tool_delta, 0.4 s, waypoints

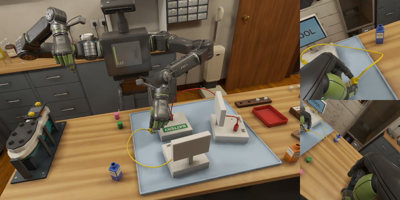R -365 311 735, 1 100 0, 27 0 -96, 17, tips 15 24 124, 15 69 125, 7 44 74, -10 40 66, -21 39 59. L -41 546 566, -36 93 -8, -20 0 98, 5, tips 15 -33 124, 16 -61 125, 7 -45 63, -10 -43 56, -22 -42 51. Base. Camera 612, -5 57 82, 100 9 0

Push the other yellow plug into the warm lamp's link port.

R500500500500500500501t500500500i500500500m500500500r500500500l500500500 L500500500500500500495t501495499i501507498m500500500r500500499l500500500 B500500500
